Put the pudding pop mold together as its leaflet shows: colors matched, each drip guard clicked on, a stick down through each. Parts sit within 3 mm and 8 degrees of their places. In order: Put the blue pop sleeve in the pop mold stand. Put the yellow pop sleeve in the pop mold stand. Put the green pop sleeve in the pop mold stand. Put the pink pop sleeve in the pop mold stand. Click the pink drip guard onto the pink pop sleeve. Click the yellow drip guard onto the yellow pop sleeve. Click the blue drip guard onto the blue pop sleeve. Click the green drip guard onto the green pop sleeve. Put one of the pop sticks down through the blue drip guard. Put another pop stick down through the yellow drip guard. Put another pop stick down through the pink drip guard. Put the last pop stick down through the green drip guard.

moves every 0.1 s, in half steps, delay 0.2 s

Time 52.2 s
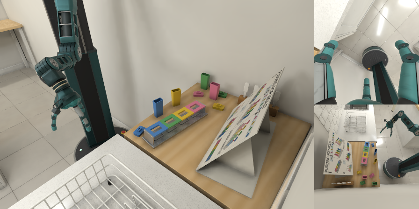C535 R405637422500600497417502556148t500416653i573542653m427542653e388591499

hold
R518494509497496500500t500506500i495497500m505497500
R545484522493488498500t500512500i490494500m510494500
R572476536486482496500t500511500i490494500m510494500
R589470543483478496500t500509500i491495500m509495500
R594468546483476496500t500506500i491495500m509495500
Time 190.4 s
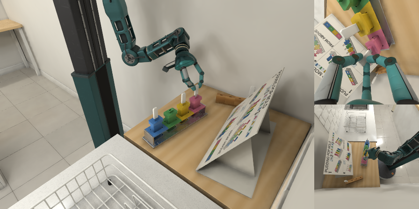C535 R535619451535581454543530585013t500481652i507504647m485509652e462601506

Rm508492496
Rm508492496
Rt500506497m506494497
Rt500502499m502498499
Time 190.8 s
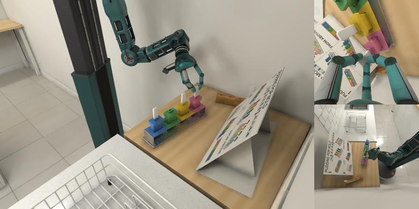C535 R535620451535581454543530585013t500481652i507504647m485509652e461601506

Rt500499500m500500499
Rt500499500i501501500m499501500
Rt500498500i502501500m499501500
Rt500498500i503502501m498501500
Rt500498500m498501500
hold
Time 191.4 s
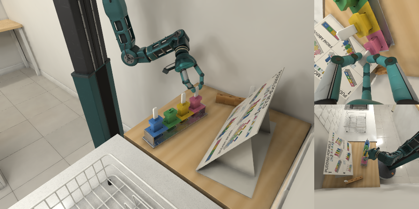C535 R535620451535581454543530585018t500478652i509505647m483510652e461601506

Ri506504502m497501500
R500500500i508505503
R500494500t500498500i509505503m497502500
R504468502500498500500i507504503
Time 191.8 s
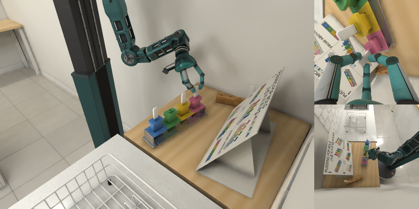C535 R535620451535581454543530585025t500477652i514508649m480511652e461601506

R513442508498492501500i505503502
R542446527493478504500
R575468546490464510500
R598488555488456511500
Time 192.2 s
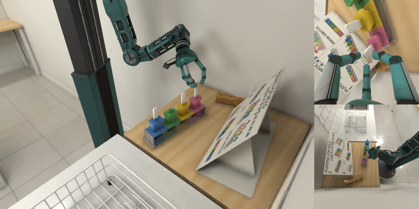C535 R538611454537581455537532587033t500475652i521512652m478512652e465600506

R606496549490454510500
R611504528490454510500
R615510509490452510500
R615514495490452507500
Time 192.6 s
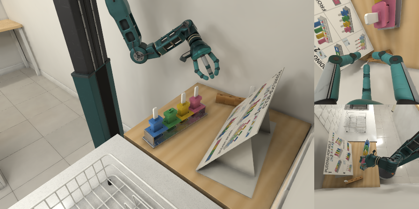C535 R560610463544581461505541591033t500475652i521512652m478513652e475597507

R615514492490454507500
R611514492490456507500
R606514493490458507500
R588512494492466506500
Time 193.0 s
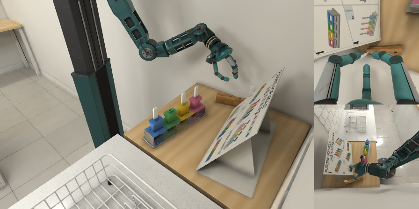C535 R583613462549582470474547584033t500475652i522512652m478513652e487592503

R563508493495474503500
R532504497
R511502498499494498500
hold
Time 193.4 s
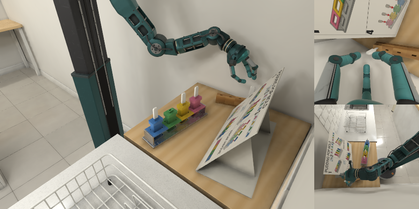C535 R597614462552582476457549576033t500475652i522512652m478513652e496587500

hold
hold
hold
hold
R501502497
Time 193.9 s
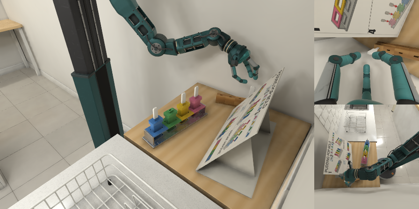C535 R597614462552582476456550575033t500475652i522512652m478513652e495587500

hold
R500500500
hold
hold
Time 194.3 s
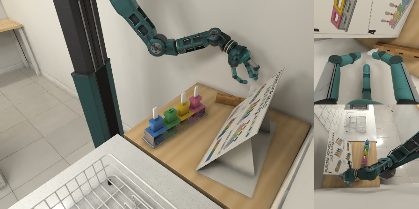C535 R598615461552582476456550575033t500475652i522512652m478513652e496587500

R517520493
R530538487
R527552489
R512552497
R504544507
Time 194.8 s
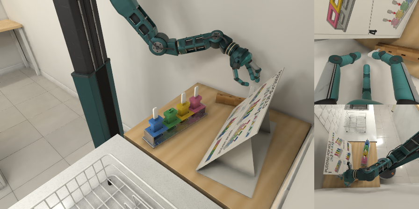C535 R601620460552582476456550575033t500475652i522512652m478513652e499584499

R503528512500498500500
R504514509
hold
hold
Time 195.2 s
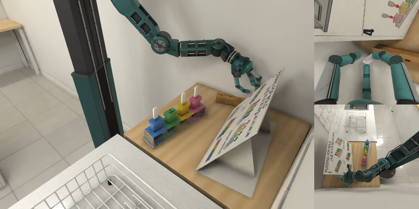C535 R603628461552582477456549575033t500475652i522512652m478513652e500583499

R499500498t500502500i498499500m502499500
Rt500504500i496498500m504497500
hold
Rt500504500i496498500m504497500
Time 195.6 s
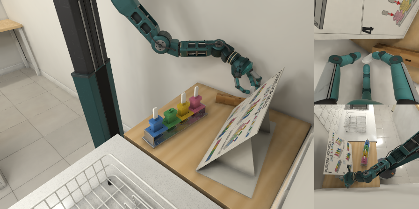C535 R603628461552582477456549575032t500476652i521512652m479512652e500583499

Rt500504500i496498500m505497500
Rt500504500i496498500
Rt500504500i496497500m505497500
Rt500504500i496497500m505497500
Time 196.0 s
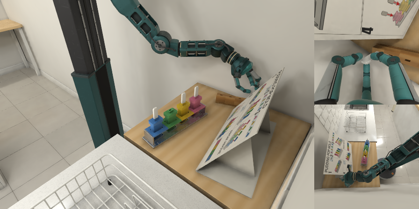C535 R603628461552582477456549575020t500481652i516509653m484509653e500583499

Rt500504500i495497500m505497500
Rt500499500i498499499m501500499
Rt500503498i495497497m506496496
Rt500508496i491495494m512493493
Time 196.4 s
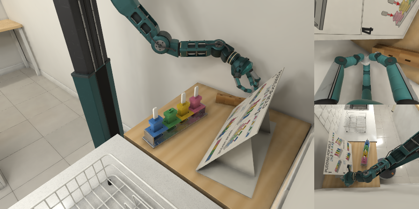C535 R603628461552582477456549575013t500484653i512507653m488507654e500583499

Rt500511495i488493493m515491491
hold
Rt500508496m515491491
Ri492495495m514491491
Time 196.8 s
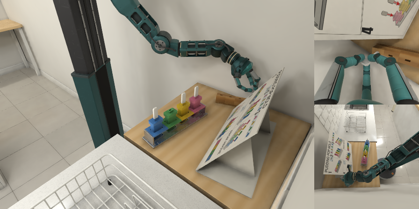C535 R603628461552582477456549575008t500487651i509505651m488507652e500583499

hold
R500500500m514491491
hold
R500488500
R500468500
R500448500500502500500i492497496m514490492
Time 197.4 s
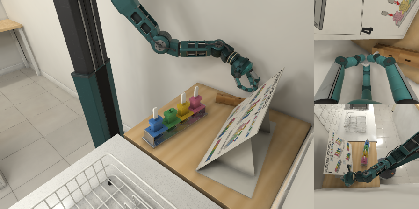C535 R603627461552582477456549575008t500487651i509505651m488507652e500583499

R499436498503506501500i492497496m514490492
R492438496515520494500i492497496m514490492
R476448490535542488500i492497496m515490491
R463462484548560485500t499506497i492497496m515490491
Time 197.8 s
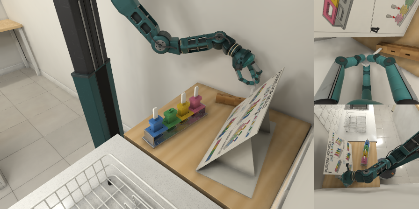C535 R602616461552582477461547579008t500488651i509505651m488507653e501583500

R454470478553568486500t499506497i492497496m515490491
R448480477554570487500t499506497i492498496m515489491
R447482476554570487500t499506497i492498496m515489491
R445484477554570490500t499506497i492498496m515489490
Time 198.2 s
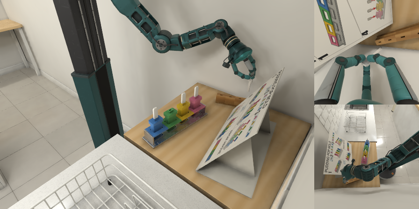C535 R593609457552584484506516599008t500488651i509505651m488507652e502582497

R444484475555570492500t499506497i492498496m515489490
R444484475554568490500t499506497i492498496m515489490
R443484473551566487500t499506497i492499496m515489490
R439484474547562473500t499506497i492499497m515489491
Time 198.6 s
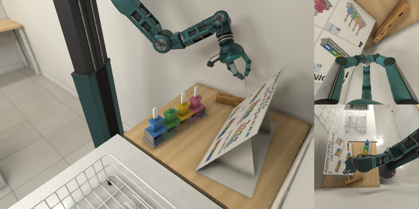C535 R582606453553584490551478583008t500488651i509505651m488507652e502580492

R436486473539558454500t499506497i492499497m515489490
R434488475537554444500t499506497i492499497m515489490
R439488478538552443500t499506497i492499497m515489490
R446488481543552446500t499506497i492499497m515489490
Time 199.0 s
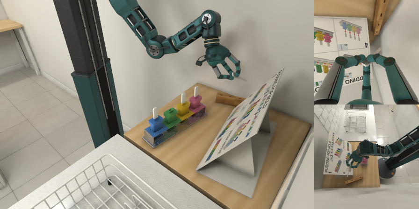C535 R570603448571569488566440546008t500488651i509505651m488507652e490587488

R453490484549552452500t499506497i492500497m515489490
R459492482556550457500t499506497i492500497m515489490
R463494484561548461500t499506497i492500497m515489490
R463494484567546467500t499506497i493500497m515489490
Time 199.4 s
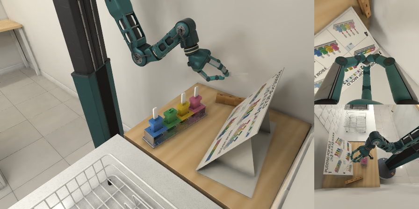C535 R560600444586547478547412498008t500488651i509505651m488507652e475595488

R462494487570544472500t499506497i493500497m515489490
R464494486572542478500t499506497i493500497m515488490
R465496485574542481500t499506497i493501497m516488490
R465498485576538484500t499506497i493501497m516488489
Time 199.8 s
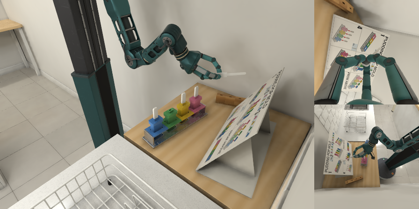C535 R552598441586541471519419444008t500488651i509505651m488507652e468597488

R465500485578536490500t499506497i493501497m516488489
R464498483580534494500t499506497i493501497m516488489
R463496481581532498500t499506497i493501497m516488489
R458498480582530503500t499506497i493501497m516488489
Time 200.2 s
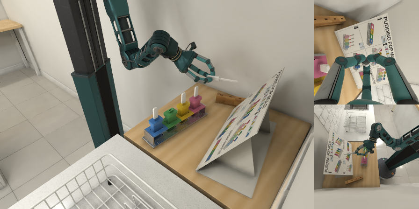C535 R546598438583549472497454411008t500488651i509505651m488507652e465597485

R457498479582530507500t499506498i493501498m516488490
R453500477581530513500t499506498i493502498m516488490
R449498474581528515500t499506497i493502498m516488489
R443498473580528521500t499506497i492502498m516488489
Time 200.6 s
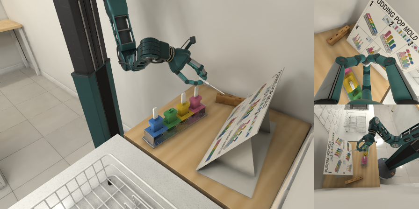C535 R537598434576563487475510404008t500488651i509505651m488507652e463595478

R438498472577530528500t499506497i492502498m516488489
R437498471571532534500t499505497i492502497m516488489
R435500469569534540500t499505497i492502497m516488489
R438500472565538543500t499506497i492502497m516488489
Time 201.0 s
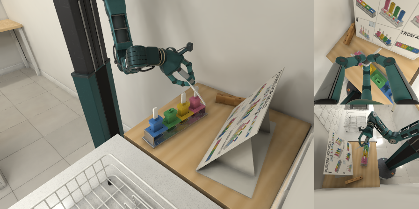C535 R523598428562577514448555434008t500488651i509505651m488507652e460590467

R442500474558542543500t499506497i493502497m516488489
R449500479547542538500t499506497i493502497m516487489
R460500484536540529500t499506498i493502498m516487489
R473498489524530518500t499506497i493502498m516487489
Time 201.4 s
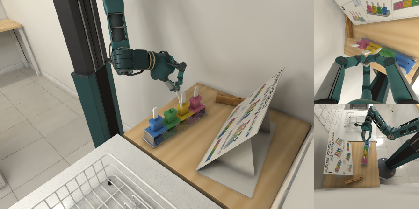C535 R510598424546582533419555477008t500488651i509505651m488507652e457586460

R489498495510514508500t499506497i493502498m516487489
Rt499506497i492502498m516487489
Rt499505497i492502498m516487489
Rt499505497i492502497m516487489
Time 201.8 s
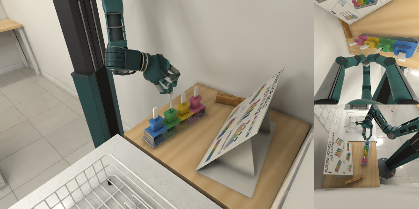C535 R507598422544582536413550494008t500488651i509505651m488507652e456586460

R499504503499498503500t499505497i492502497m516487489
R500506507501496504500t499506498i492502498m516487489
R500508507502494506500t499506498i493502498m516487489
R502510506502494506500t499506498i492502498m516487489
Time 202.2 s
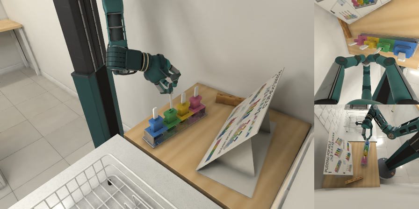C535 R507599423543583537413548493008t500488651i509505651m488507652e456586460

R501510504t499506497i492502497m516487489
R501510502501498502500t499506497i492502497m516487489
R500510500500498500500t499506497i492502497m516487489
R500510500t499505497i492502497m516487489
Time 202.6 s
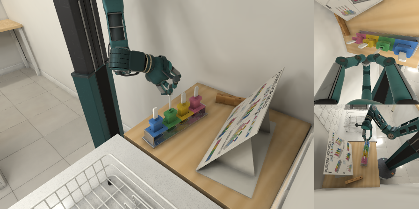C535 R507601424539583539412546491008t500488651i509505651m488507652e457586460

R499510503t499505497i492502497m516487489
R501512502t499506497i493502497m516487489
R500510500t499506497i493502497m516487489
Rt499506498i492502498m516487489
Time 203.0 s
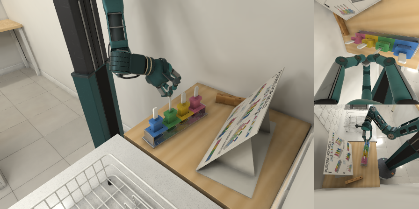C535 R507603424539583539412546490008t500488651i509505651m488507652e457586460

Rt499506497i492502498m516487489
Rt499506497i492502498m516487489
Rt499506497i492502497m516487489
Rt499505497i492502497m516487489
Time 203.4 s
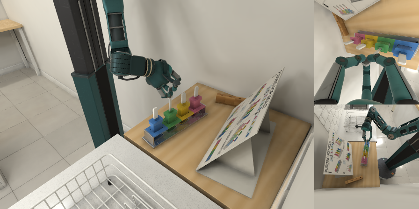C535 R507604424539583539412546490008t500488651i509505651m488507652e457586460

Rt499505497i492502497m516487489
R501498502t499505497i492502497m516487489
Rt499506498i492502498m516487489
Rt499506498i492502498m516487489
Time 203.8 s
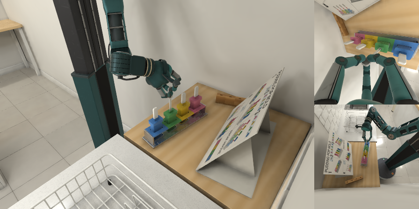C535 R507604424539583539412546490008t500488651i509505651m488507652e457586460

R498500501t499506498i492502498m516487489
Rt499506497i492502497m516487489
R500502500t499506497i492502497m516487489
R500516500t499506497i492502497m516487489
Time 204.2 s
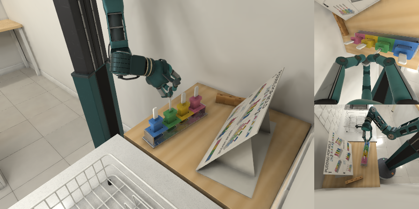C535 R507603424539583539412546490008t500488651i509505651m488507652e457586460

R500530500t499505497i492502497m516487489
R500544500t499505497i492502497m516487489
R500548500t499505497i492502497m516487489
R500546500t499506497i492502497m516487489
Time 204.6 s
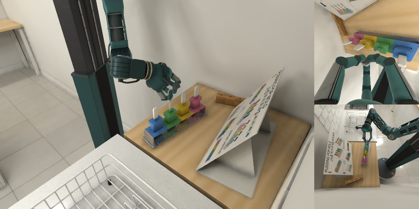C535 R507608424539583539412546490008t500488651i509505651m488507652e457587461

R500540500t499506497i492502497m516487489
R500532500t499506497i492502497m516487489
R501524502t499505498i492502498m516487489
R500512500t499505498i492502498m516487489
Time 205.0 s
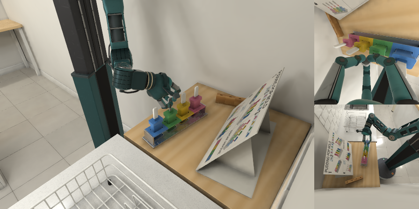C535 R507617424539583539412546490008t500488651i509505651m488507652e456588463

Rt499506497i492502497m516487489
Rt499506497i492502497m516487489
Rt499506497i492502497m516487489
Rt499504498i495501498m512490492
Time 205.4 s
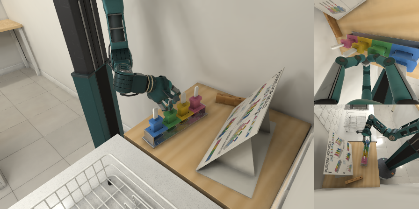C535 R507619424539583539412546490008t500488651i509505651m488507652e456588464

Rt500501500i498501500m504497498
Rt500499500i501500500m499500500
Rt500499500i501501500
Rt500498500i502501500m499501500
Rt500497500i503502500m499501499
Rt500493500i507504500m495503499
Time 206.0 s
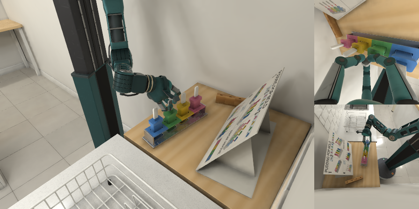C535 R507619424539583539412546490011t500486651i510506651m486508653e456588464

Rt500493501i508505501
hold
hold
R501496502
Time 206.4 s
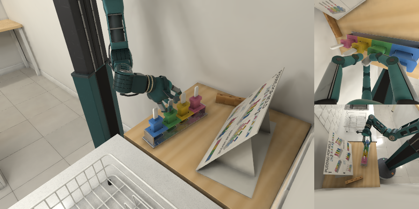C535 R507619424539583539412546490024t500479652i517510651m482510652e456589464

R501470502
R501442504494498502500t500496500i503502500m497502500
R509434520473490504500t500491500i508505500m492505500
R522448543452480504500t500489500i509505500m491505500
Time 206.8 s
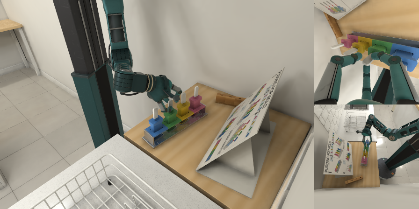C535 R507615424539584539412546490027t500478652i519511652m481511652e457588463

R533470562439474503500
R535488573435470501500
R535498573434468499500
R533500570434466499500
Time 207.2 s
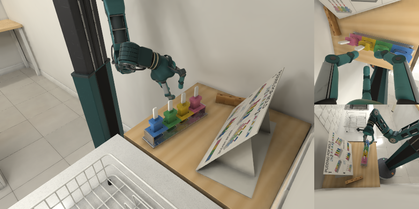C535 R511606432533594512414535463048t500467652i528516652m472516652e460594475

R531500566435464501500
R529502565438462501500
R530502562441458502500
R532502561443456505500
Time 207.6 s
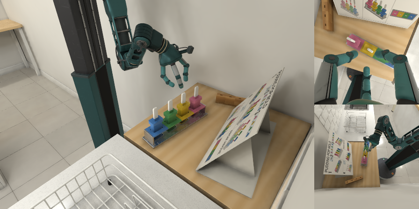C535 R518606445534591476427509432049t500466652i528516652m472516652e459599492

R534502557442454508500
R535502551444452509500
R538506545447450512500
R540512538450448515500
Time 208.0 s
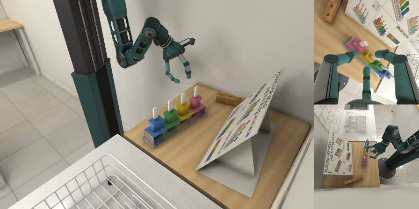C535 R525606457542577452452474416049t500466652i528516652m472516652e455601503

R541522528453448520500
R543528521455446523500
R543532517456444520500
R542534515456444518500
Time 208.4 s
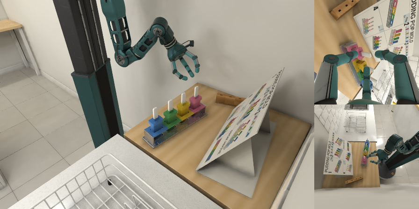C535 R533609464553564444488440421049t500466652i528516652m472516652e454602506

R539538515455442516500
R539536515456442513500
R539536515456442513500
R541536514457440515500
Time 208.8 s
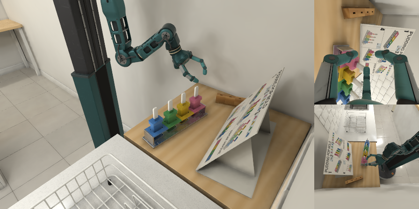C535 R543616467567554450525419446049t500466652i528516652m471516652e453602507

R539536512458440516500
R541534511458442516500
R539534512457442519500
R539534512457442519500
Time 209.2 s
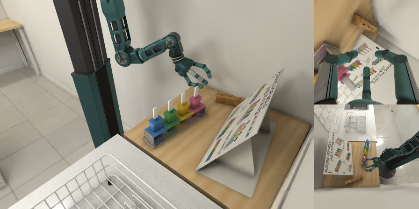C535 R551624470580549465548413488049t500466652i528516652m471516652e455602507

R539534512459442521500
R541532514459442521500
R539530512460444523500
R538530510460448523500
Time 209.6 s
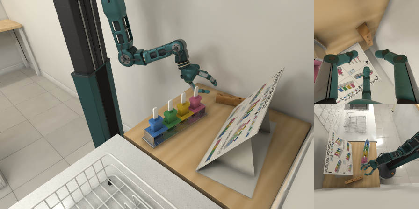C535 R560631473583553485555424536049t500466652i528516652m471516652e460601505

R533526509465456519500
R524518508474466515500
R512510504486482507500
hold
